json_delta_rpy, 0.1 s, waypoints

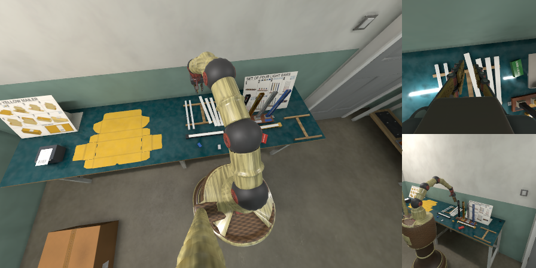R 829 75 896, 24 -15 -96, -8 -99 13, 25. Base. Head -9 64. Camera 44 184 1723, 42 -7 -90, -15 -99 0

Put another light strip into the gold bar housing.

{"arm": {"position": {"x": 1.0, "y": 64.0, "z": -54.6}, "rotation": {"roll": 5.8, "pitch": 9.2, "yaw": 2.8}}, "base": {"forward": 0.3, "left": 1.0, "turn_left": 0.0}, "head": {"pan": 0.6, "tilt": 0.1}}
